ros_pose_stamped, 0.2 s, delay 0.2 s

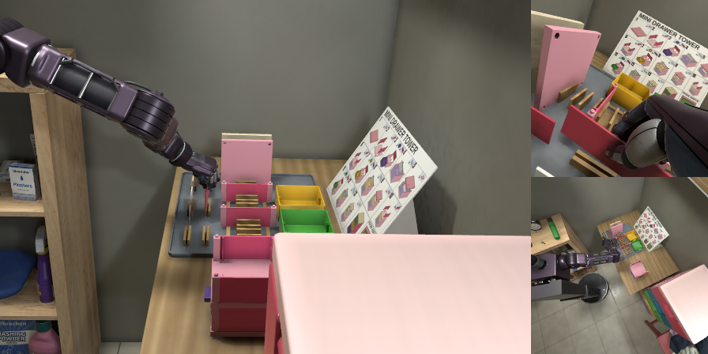R 404 -484 864, 29 -6 -96, 26 -95 14, 0, tips 13 32 104, 19 44 105, 5 43 106, -8 34 52, -17 33 47. Base. Camera -922 -874 1525, 89 16 -42, 20 -98 5
pose: {position: {x: 0.4036, y: -0.4837, z: 0.8641}, orientation: {x: 0.979, y: 0.142, z: 0.139, w: 0.051}}
gripper: {position: 0.0000}
thumb: {thumb_x: 0.0126, thumb_y: 0.0318, thumb_z: 0.1045}
index: {index_x: 0.0195, index_y: 0.0444, index_z: 0.1052}
middle: {middle_x: 0.0053, middle_y: 0.0429, middle_z: 0.1060}
ring: {ring_x: -0.0082, ring_y: 0.0337, ring_z: 0.0521}
little: {little_x: -0.0173, little_y: 0.0329, little_z: 0.0468}
base: {forward: 0.0000, left: 0.0000, turn_left: 0.000}

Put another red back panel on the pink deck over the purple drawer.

pose: {position: {x: 0.3461, y: -0.4811, z: 0.9257}, orientation: {x: 0.966, y: 0.213, z: 0.140, w: 0.041}}
thumb: {thumb_x: 0.0135, thumb_y: 0.0391, thumb_z: 0.1023}
index: {index_x: 0.0189, index_y: 0.0414, index_z: 0.1041}
middle: {middle_x: 0.0049, middle_y: 0.0385, middle_z: 0.1040}
ring: {ring_x: -0.0082, ring_y: 0.0337, ring_z: 0.0498}
little: {little_x: -0.0171, little_y: 0.0329, little_z: 0.0451}
